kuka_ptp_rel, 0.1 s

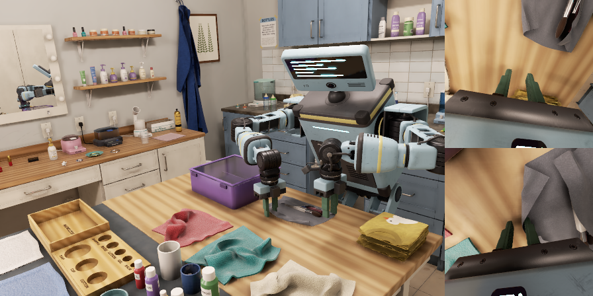R joints 120 11 -99 82 -89 82 -5, 530 -12 19, -1 0 -100, -97 25 1, 24. L joints 121 47 -89 109 91 -91 -29, 491 216 83, 1 0 -100, -100 3 -1, 31. Torso joints 368. Base. Camera 1397 818 619, -60 -75 -27, -77 64 -7

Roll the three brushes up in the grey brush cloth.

R: PTP_REL {A1 0.01, A2 0.57, A3 -0.03, A4 0.65, A5 -0.07, A6 -0.06, A7 0.73}
